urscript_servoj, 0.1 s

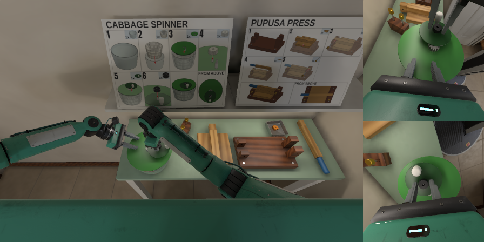R joints 27 -7 -51 88 17 -109 160, 469 110 1032, 2 1 -100, -97 25 -2, 32. L joints 46 57 -82 93 120 -43 -87, 495 223 1004, -1 -75 -66, -100 1 0, 40. Torso joints 922. Base. Head 0 54. Camera 126 2 1703, 58 0 -81, 0 -100 0
servoj([0.4662, -0.1281, -0.8964, 1.5341, 0.2891, -1.8975, 2.7890]) # right
rq_move(180) # right
servoj([0.8033, 1.0014, -1.4363, 1.6310, 2.0945, -0.7446, -1.5140]) # left
rq_move(162) # left
set_torso([0.922])
set_base([0.000, 0.000, 0.0000])
set_head([-0.0020, 0.9501])

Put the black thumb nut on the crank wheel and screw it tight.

servoj([0.4866, -0.1159, -0.9219, 1.5294, 0.3216, -1.8911, 2.6932]) # right
rq_move(162) # right
servoj([0.8039, 0.9974, -1.4434, 1.6264, 2.0838, -0.7413, -1.5073]) # left
set_base([0.000, 0.000, 0.0003])
